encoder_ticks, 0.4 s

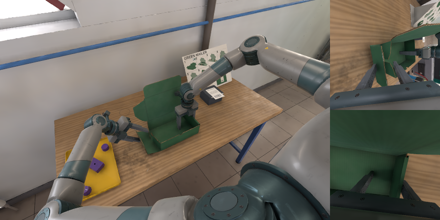R joints 90 15 -124 90 -91 57 -104, 596 -62 16, 0 -2 -100, -1 -100 2, 84. L joints 45 49 -51 91 100 -72 25, 599 221 93, -1 -68 -73, -1 -73 68, 62. Torso joints 767. Base. Camera 91 336 762, 64 -33 -70, -48 -88 -3
3068,2214,642,3070,1014,2701,869,84,2559,2606,1472,3084,3189,1234,2336,62,767,0,0,2048

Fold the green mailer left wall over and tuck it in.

3060,2198,632,3054,1012,2711,874,85,2576,2556,1440,3117,3119,1252,2424,43,766,0,0,2048
